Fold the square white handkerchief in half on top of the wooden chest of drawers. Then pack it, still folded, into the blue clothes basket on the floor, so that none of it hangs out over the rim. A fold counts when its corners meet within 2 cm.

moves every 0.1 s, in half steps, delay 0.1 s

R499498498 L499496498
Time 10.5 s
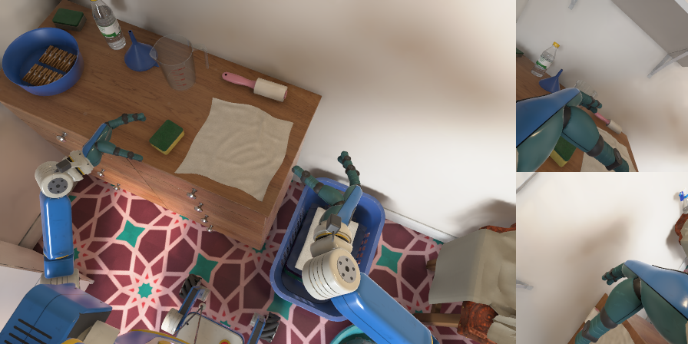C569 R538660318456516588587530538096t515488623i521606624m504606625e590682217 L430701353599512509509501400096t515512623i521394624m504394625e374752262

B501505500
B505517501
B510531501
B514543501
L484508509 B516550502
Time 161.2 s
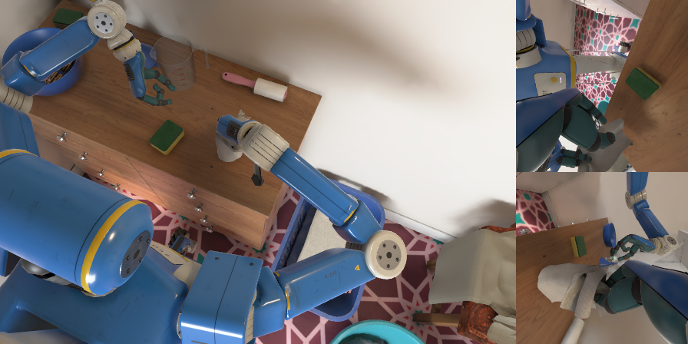C569 R496697359523580555408499540000t518550621i515565625m507546562e568686278 L446697382570571510521466592010t515471624i515435625m506457574e353678364

R598498485500532500500 L492482486484470509500
R606496484500536500500 L492480486483468507500
R610496484500538500500 L490480487482466508500
R613496485502538499500 L490480487482466508500
R613498485502538499500 L490480487480466508500e479480487
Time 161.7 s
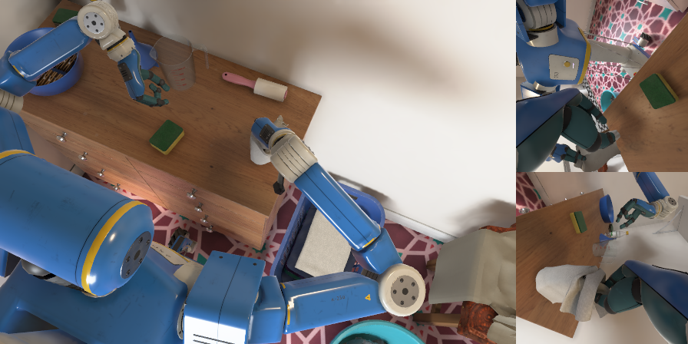C569 R520697356537580547422499563000t517549621i515565625m507546562e574682260 L444693380562577517499480598010t515471624i515435625m506457574e349675362

R610498484500538500500e503478440 L491480489480466508500
R610502484499538498500t500509496 L491480489482466508500
R609508487499538498500t500511495i504479493 L491482489482466508500
R608518489502538499500t500510495 L491480489482466508500
R603532492500538500500t500511495 L490482487483466505500
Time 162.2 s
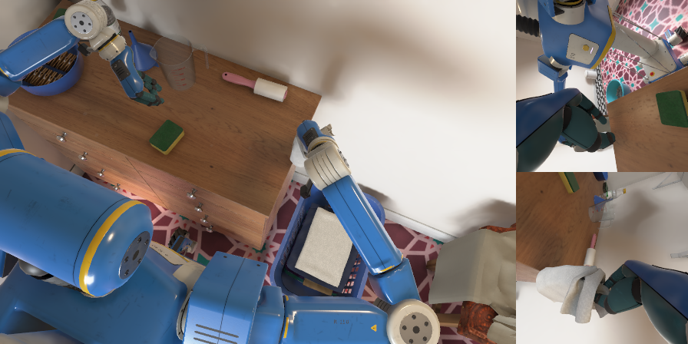C569 R549698352550580533447499585000t517549621i515565625m507546562e575676245 L442689378550584520470495595010t515471624i515435625m506457574e344671359

R596550492499538498500t500515492i503475490 L490480487486464502500
R587564496499538498500t501519489i504471487 L490480487487462499500e468472470
R574582500502536499500t502523487i507468485 L489478489490462496500e463470463
R562592502502532499500t502526484i507465482 L489480489491462493500e460464456
R549598503499528498500t503529482i508462479 L488480488492462492500e460462452
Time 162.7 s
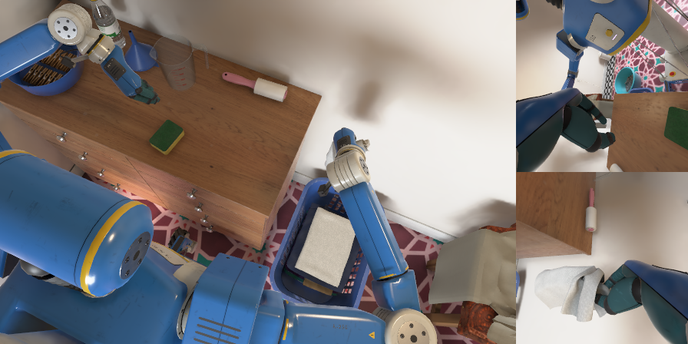C569 R573712350558580515476499597000t517549621i515564625m507546562e574681241 L439685375542588524442506581010t515471624i515435625m506457574e337665352

R539604505499524498500 L488480488492462492500e464460450
R533608506500524500500 L488480488492462492500e467456447
R531608507502522499500 L489480489490464491500e473450446
R530608509502522499500 L490480491487464490500
R530608509500522500500 L491480493485464491500
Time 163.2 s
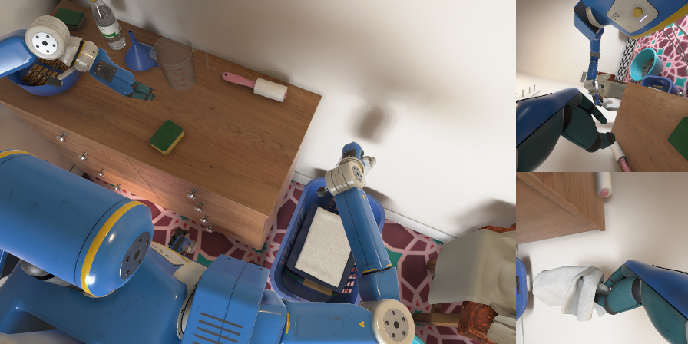C569 R584738351560580502498499600000t517549621i515564625m507546562e570697244 L436681373538587531419515557010t515471624i515435625m506457574e328653339

R529608507500522500500 L491482495483466490500
R529606507501522497500 L491484495480468489500
R532606508501522497500 L491486495479470487500
R532608508500522500500t504529481 L492484497479468487500
R532606508500522500500e463550546 L492486497479468487500
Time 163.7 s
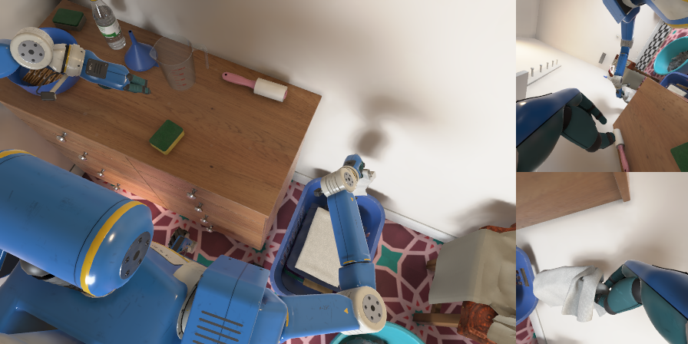C569 R592766353560580490517499598000t517549621i515564625m507546562e563714251 L435677372537589528409529528010t515471624i515435625m506457574e325639325

R530606509502522499500e461546551 L492484497479468487500e499472461
R528598510502520499500 L492486497480472489500e496484469
R525588507502518499500 L492486497483476490500e496492476
R518564508502514499500 L492492497486480493500e499494481
R512544504500510500500 L495492498491486495500e497498488
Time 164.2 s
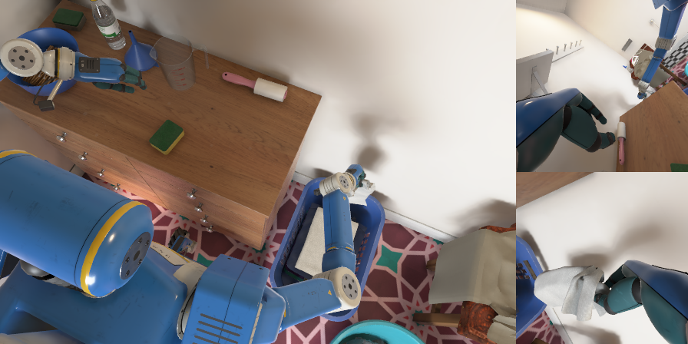C569 R600791354557580480535499594000t517549621i515564625m507546562e553724263 L433674371540589522409541499010t515471624i515435625m506457574e325632316

R506520504
Rt503527484i507464481 L498496496499498498500
R500498500502500499500t502521489i506470486m500500499
Rt501514493i504476491
Rt500510496i503481493 L499498498
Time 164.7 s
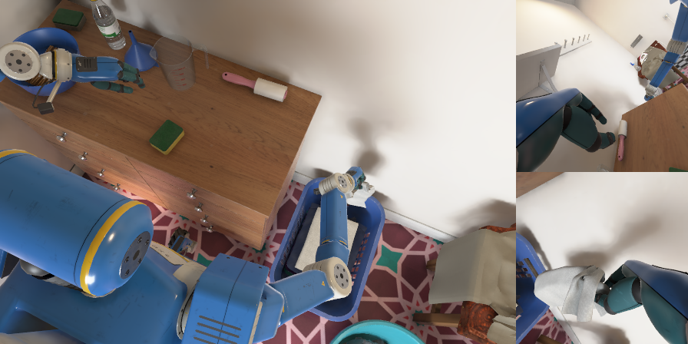C569 R601798355556580477539499592000t517549621i515564625m507546562e550726268 L433673371541589521410543491010t515471624i515435625m506457574e325632314

R499496498
R499500498m500500501 L499502498
R499510498e501512502 L499510498e501512502
R499522498e501526502 L499522498e501526502
R499534498e501540502 L499534498e501540502
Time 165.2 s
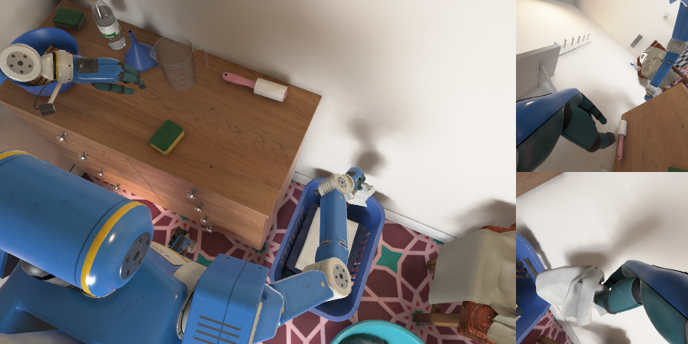C569 R601799355556580477539499592000t517548622i515564625m507546562e550727268 L433675371541589521410543491010t515471624i515435625m506457574e325632314

R500544500e497544503 L499544498e499544503
R500552500e494548507 L498552496e500546504
R499548498e496546506 L498548496e499546503
R499542498e499544503 L499544498e501544502
R499540498e501544502 L499542498e501544502
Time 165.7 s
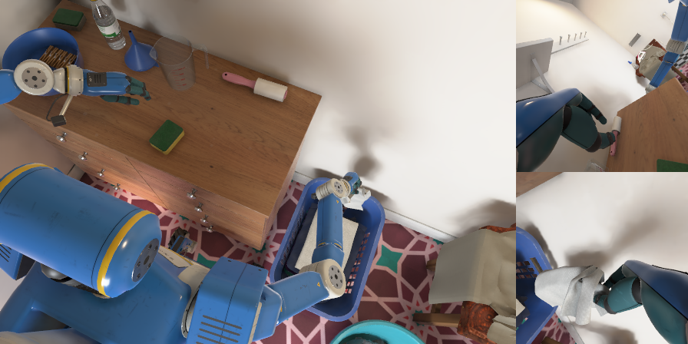C569 R601811355556580477539499592000t517548622i515564625m507546562e549737269 L433687371541589521410543491010t515471624i515435625m506457574e325643314

R500542500e499546503 L499542498e501546502
R500544500e499546503 L499542498e501548502
R500544500e499546503 L499542498e501548502
R499542498e501546502 L499542498e501546502
R499540498e500546500 L499542498e501546502
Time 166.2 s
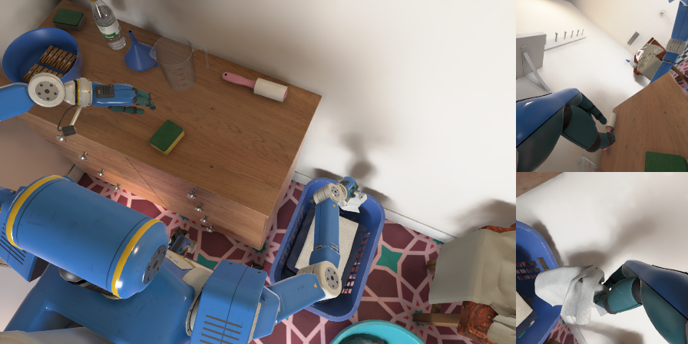C569 R601823355556580477539499592000t517548622i515564625m507546562e549749269 L433698371541589521410543491010t515471624i515435625m506457574e325654314

R499540498e500544500 L499540498e501546502
R499542498e499544503 L498542496e501546502
R500540500e499544503 L498542496e501544502
R500540500e499544503 L499542498e501544502
R499540498e501544502 L499540498e501546502
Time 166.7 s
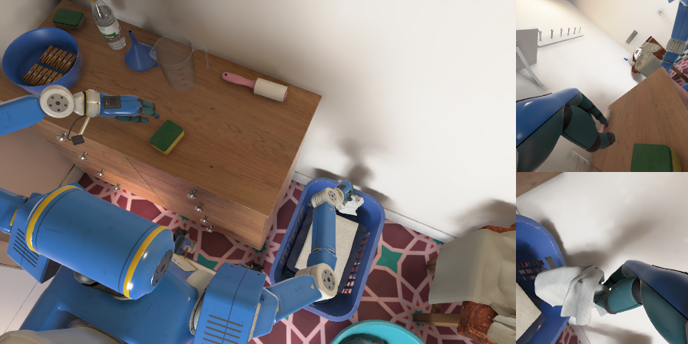C569 R601834355556580477539499592000t517548622i515564625m507546562e549760269 L433709371541589521410543491010t515471624i515435625m506457574e325665314

R499536498e502542499 L499536498e500544500
R499526498e505540496 L499526498e502542499
R500514500e504526498 L497514499e502526499
Le500512500
hold
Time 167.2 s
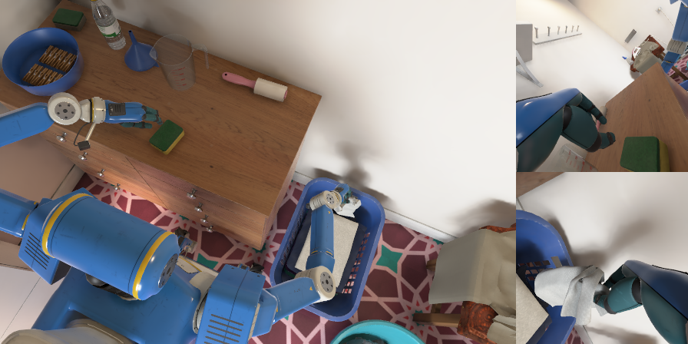C569 R601841355556580477539499592000t517548622i515564625m507546562e550770268 L433716371541589521410543491010t515471624i515435625m506457574e325675314

hold
R499498498
hold
hold
hold
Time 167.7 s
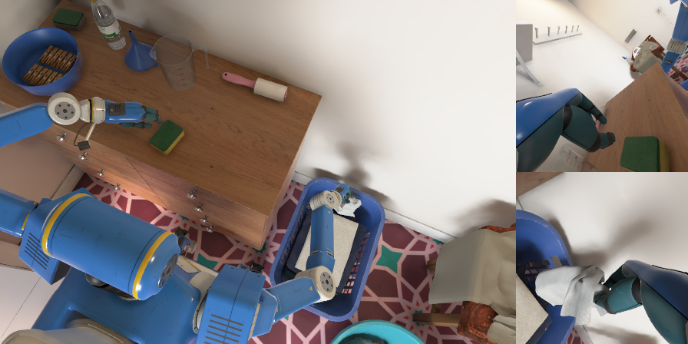C569 R601841355556580477539499592000t517548622i515564625m507546562e550770268 L433716371541589521410543491010t515471624i515435625m506457574e325675314

hold
hold
hold
hold
hold
hold
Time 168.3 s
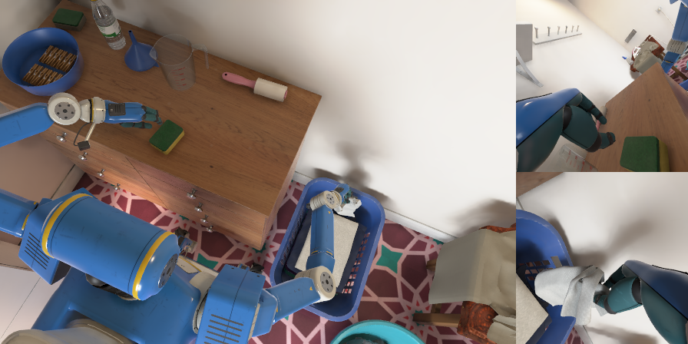C569 R601841355556580477539499592000t517548622i515564625m507546562e550770268 L433716371541589521410543491010t515471624i515435625m506457574e325675314

hold
hold
hold
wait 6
R494506485
R484516468
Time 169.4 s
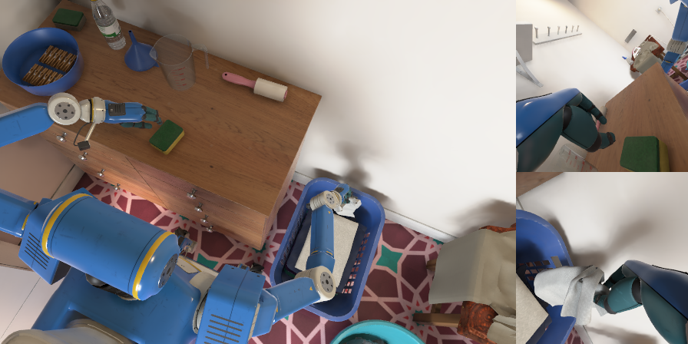C569 R601841355556580477539499592000t517548622i515564625m507546562e550770268 L433716371541589521410543491010t515471624i515435625m506457574e325675314

R478530446
R473538435
R470546428
R468550429
R469554431
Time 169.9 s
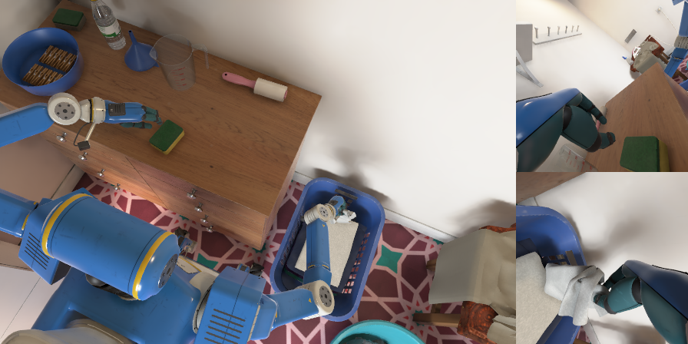C569 R596848344556580477539499592000t517548622i515564625m507546562e549774256 L433716371541589521410543491010t515471624i515435625m506457574e325675314

R470558434501502502500
R473560435
R474564437e479516470
R475564439
R477560445
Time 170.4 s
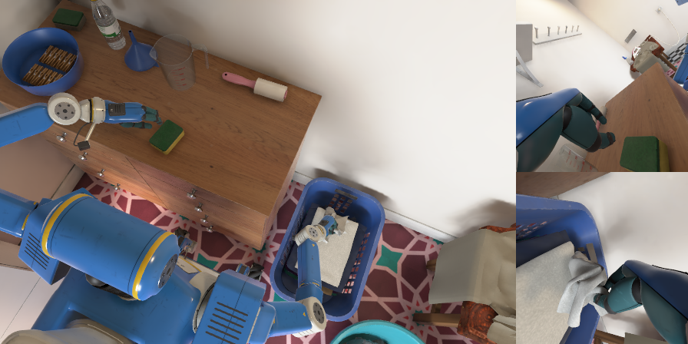C569 R588864326555580477540499592000t517548622i515564625m507546562e543779245 L432716371541589521410543491010t515471624i515435625m506457574e325675314

R477560449
R480556456
R485554463
R488550470
R492542480
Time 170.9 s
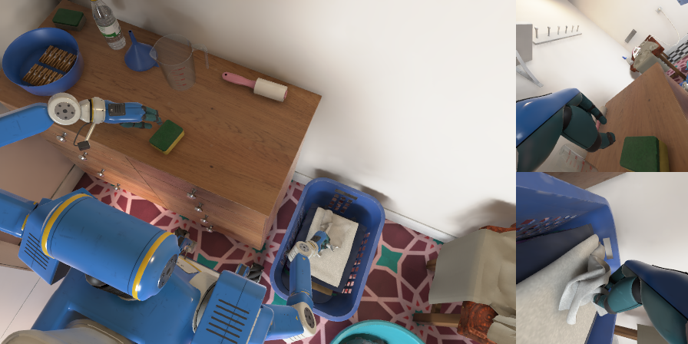C569 R583879314555580477540499592000t517548622i515564625m507546562e537783242 L432716371541589521410543491010t515471624i515435625m506457574e325675314

R495534489
R498526496
R499522498
R497512499
Rt501513494i504479492 L501498497
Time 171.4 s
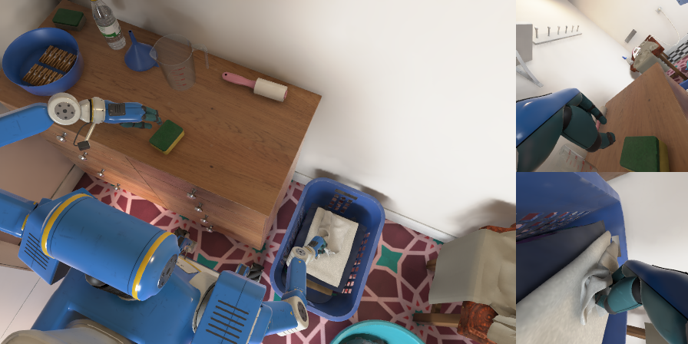C569 R582888311556580477540498592000t517548622i515564625m507546562e532786247 L432716371541589521410543491010t515471624i515435625m506457574e325675314

Rt501517491i504475490
Rt502521489i506471488
Rt502524486i506468485
R498504494t502519490i506472488m500499501
R495500489t499497499i502490496m500499505
R494500485t498471503i500512500m500499506
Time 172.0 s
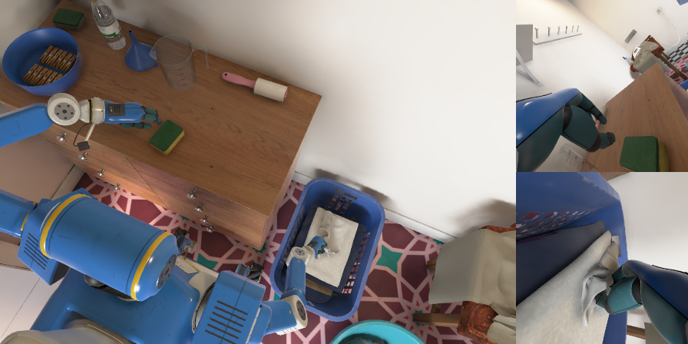C569 R582888311556580478540498592000t517548622i515564625m507545562e532786247 L432717371541589521410543491010t515471624i515435625m506457574e325675314

R492500482t498462503i500521500m500499507
R493498483t499462502i500525501
R495498483t500470499i500522500m499500506
R495500483t501480497i501514499
R493500483t501487498
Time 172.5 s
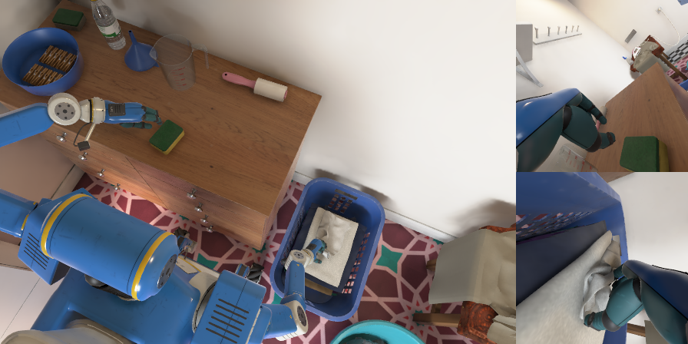C569 R581888308556580477540498592041t514509624i515586625m507544571e532786243 L432717371541589521410543491010t515471624i515435625m506457574e325675314

R495498487t501494498i501503499
Rt501499500i501499500
Rt501502500i500496500
Rt501505501i500495501
Rt501506501i500494501
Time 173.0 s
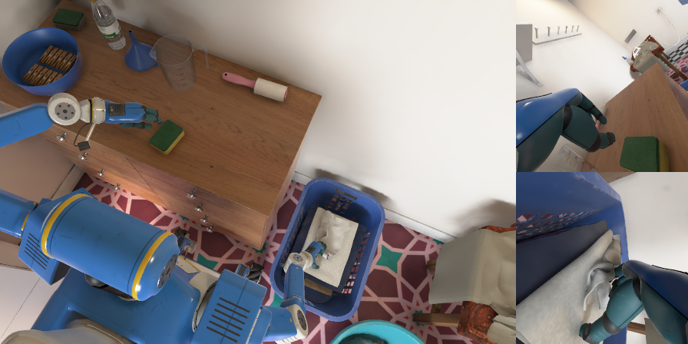C569 R580888306555580477540499592055t515499622i516592624m506544574e532786240 L433717371541589521410543491010t515471624i515435625m506457574e325675314

Rt501508501i500494501
Rt501507501i500494501
Rt501507500i500495500
Rt501506500i500495500
Rt501505500
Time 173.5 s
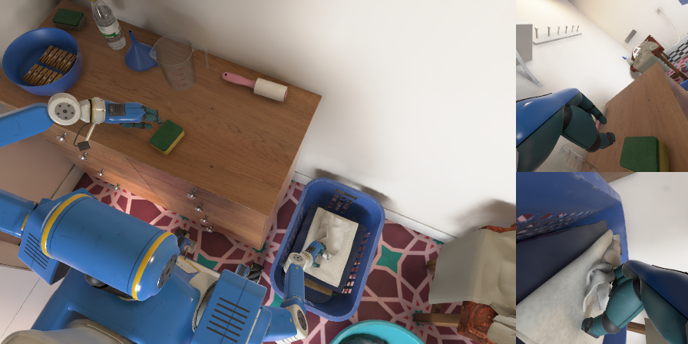C569 R580888306555580477540499592043t515506624i515585625m506544574e532786240 L433717371541589521410543491010t515471624i515435625m506457574e325675314

Rt500505500
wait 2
Ri500499500
Rt501502501i500500501
Rt501501501
hold
Ri501500500
R502492499t502500500
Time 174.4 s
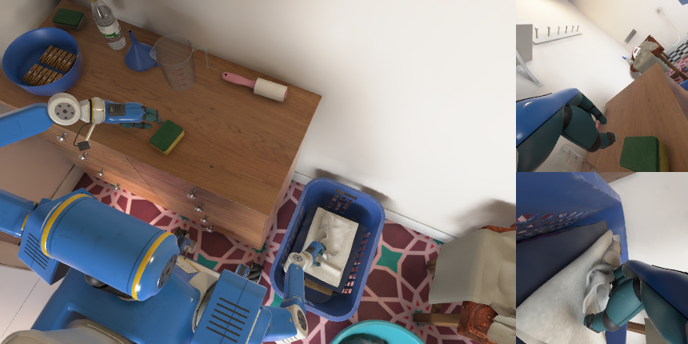C569 R580888306555580477540499592036t515512624i515583626m506544574e532786240 L432717371541589521410543491010t515471624i515435625m506457574e325675314

R502478499t502499500i501501499
R503460501t501498500e523484473
R501442502t499498500
R501426502i499501500
R500410500t499498500
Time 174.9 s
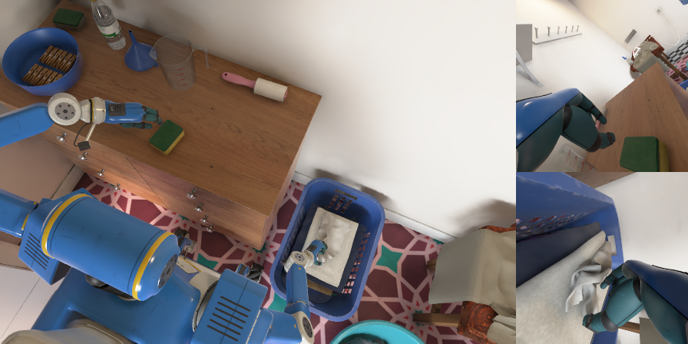C569 R580879306555580477540499592038t516511624i516584625m506544574e535783235 L433717371541589521410543491010t515471624i515435625m506457574e325675314

R501404497
R500408496
R501424497e531464470
R499444498
R500464500
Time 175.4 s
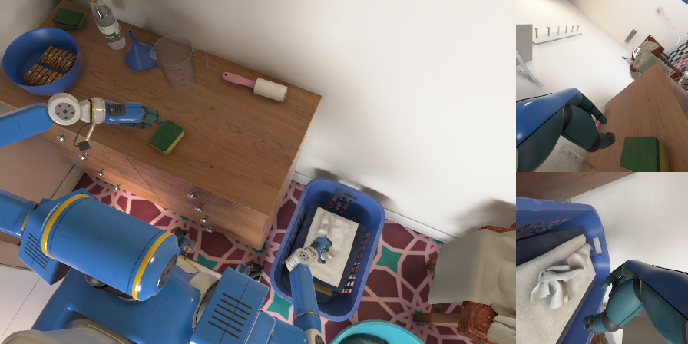C569 R580859306555580477540498592040t515509624i515585625m506544574e543775224 L433716371541589521410543491010t515471624i515435625m506457574e325675314

R499482498
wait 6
R500498500
hold
hold
R503504501502500504500t500505500i500495500
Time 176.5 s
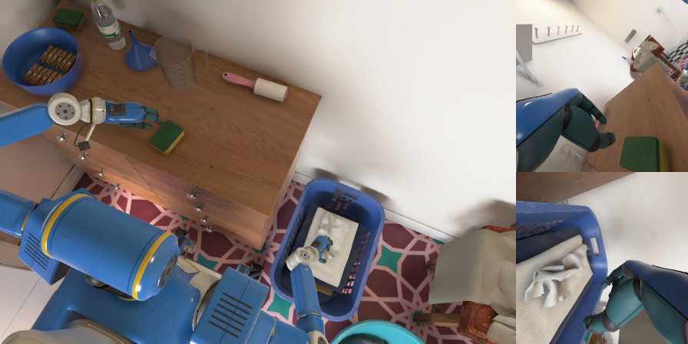C569 R580856306555580477540499592040t515509624i515585625m506544574e545773223 L433717371541589521410543491010t515471624i515435625m506457574e325675314

R507514501504500509500
R512526504507500517500i500495500
R513536505512500523500t500504500i500496500
R516544506514500529500i501496500
R516550506513500531500t501516498i502483498m500499498
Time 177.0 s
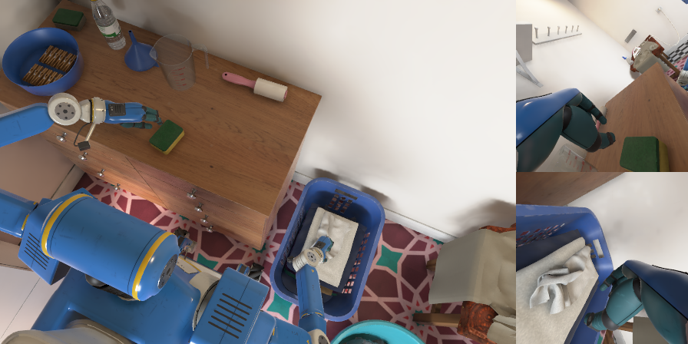C569 R582862307545588482540498592032t515515624i515578625m506544574e546773224 L433717371541589521410543491010t515471624i515435625m506457574e325675314

R518546506512500530500t500506499i500493499m500499500
R515540505513500525500t499499500i499503500
R512530504510500520500t499493501
R507520501506500515500
R504508500503500507500
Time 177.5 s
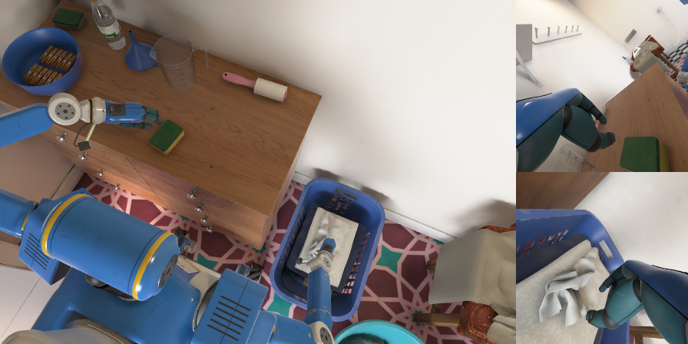C569 R585873309525596491540498591026t515518624i515576625m506543574e547773229 L433717371541589521410543491010t515471624i515435625m506457574e325675314

hold
hold
R500496500
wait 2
R500512500502500499500
R501528502
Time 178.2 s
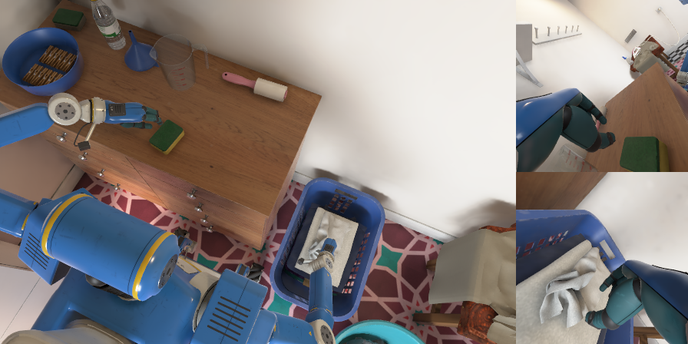C569 R585874309523597492540499591028t515517624i515577625m506543574e548772230 L433717371541589521410543491010t515471624i515435625m506457574e325675314

R501538502502500499500
R503536503
R501534502
R502526504
R502522504
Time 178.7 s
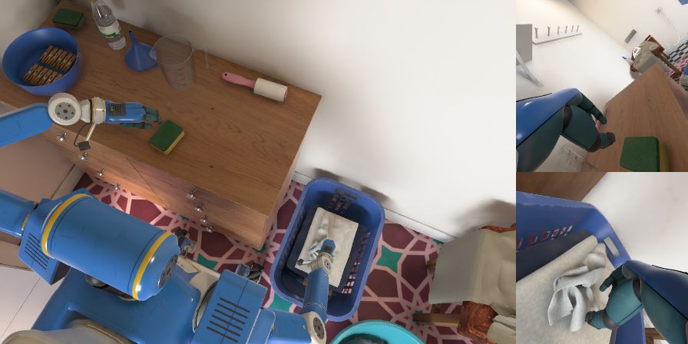C569 R586883309523597492540498591028t515517624i515577625m506543574e543778236 L433717371541589521410543491010t515471624i515435625m506457574e325675314

R502520504
R500520504
R502518504
Rt501501500
L502498499
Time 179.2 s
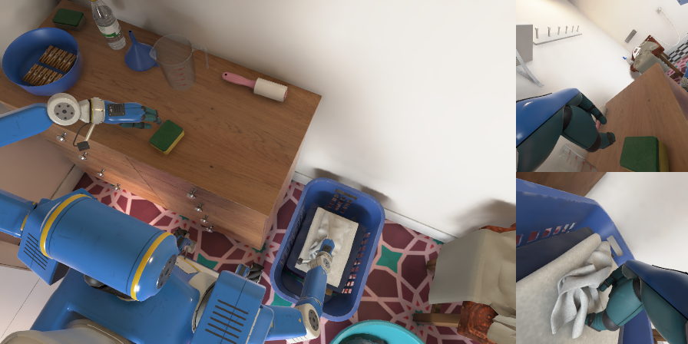C569 R586887311523597492541498591031t513514624i515577625m506543574e540781242 L432716371541589521410543491010t515471624i515435625m506457574e325675314

Rt503503500
Rt503504500
Rt504504500
R501510493504494498500t505490501i501514500
R503508486504486498500t505482500i501522499
R502508480503482501500t505480500i501524499
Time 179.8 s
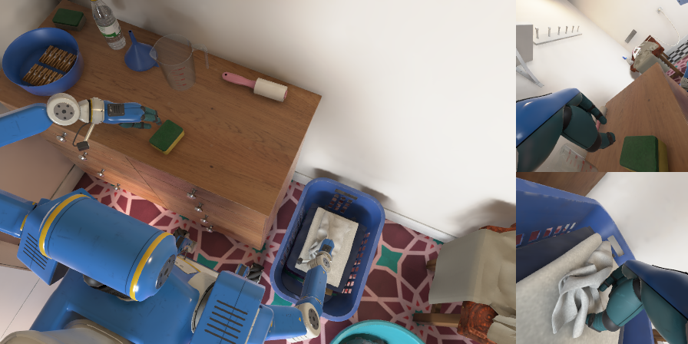C569 R586887311523597492539498592032t513514624i515579625m506543574e540781242 L432717371541589521410543491010t515471624i515435625m506457574e325675314

R502510473501480502500t504479499i500511499
R501510471500480500500t504479498i500499500
R500510474502484499500t503481497i499494501
R502508478502488499500t503485497
R499506487t501503500i500494501
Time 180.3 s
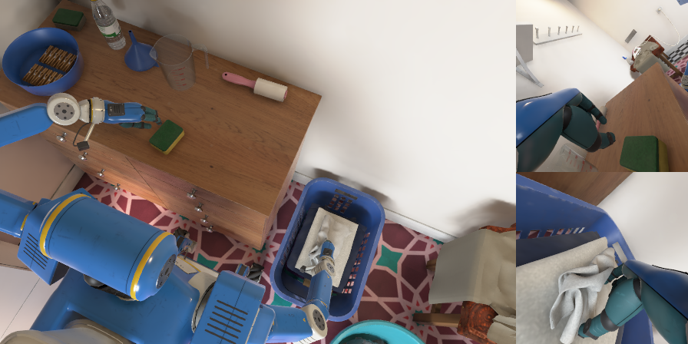C569 R586887307524597496525498597059t516496624i515597625m506543574e544778240 L432717371541589521410543491010t515471624i515435625m506457574e325675314

Rt500518502i501487501m500500498
Rt499530502i501478501m501500497
Rt500533501i501475500
Rt501523500i501486500m500500497
Rt502518498i501489498m500500497
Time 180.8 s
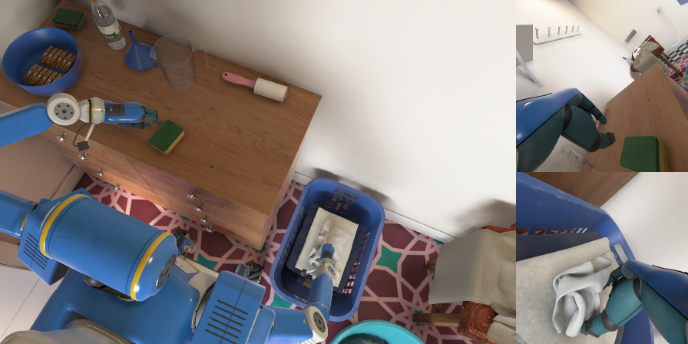C569 R586887306524597497522498597039t513508625i515579627m506543571e544777239 L432716371541589521410543491010t515471624i515435625m506457574e325675314

Rt503514498i501492498m500500497
Rt503510498i501494498m500500497
Rt503507499i500497499m500500497
Rt502504500
Rm500501499
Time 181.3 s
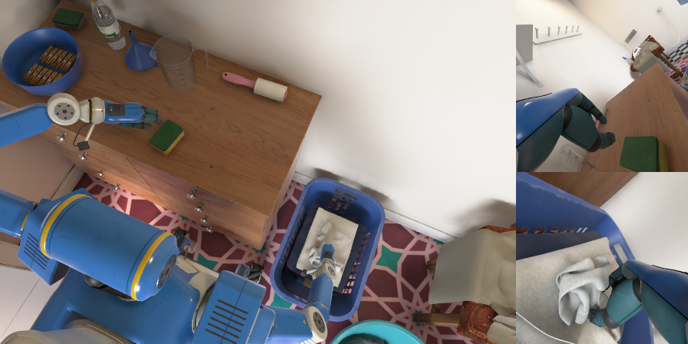C569 R586888306524597497522497597019t513523623i516569624m506543566e544778239 L432716371541589521410543491010t515471624i515435625m506457574e325675314

Rt502502500i500501500m500501501
R499498498i500501501m500500502
R500484500m500500503
R500470500t502501501i500501501m500500503
R501458497m500500503
R499450498499502498500t500487501i499512500m500500506
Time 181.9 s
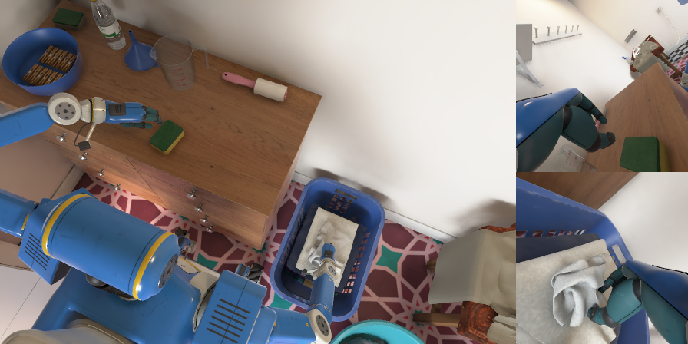C569 R586885306524597497522497597018t515524624i516570625m506544568e546776237 L433717371540589521410543491010t515471624i515435625m506457574e325675314

R498444501498508496500t500476500i499523500
R498442501498512494500t500477500i500522500e521470467
R498442501497514493500e518470471
R497448499497512493500
R498456501498510494500
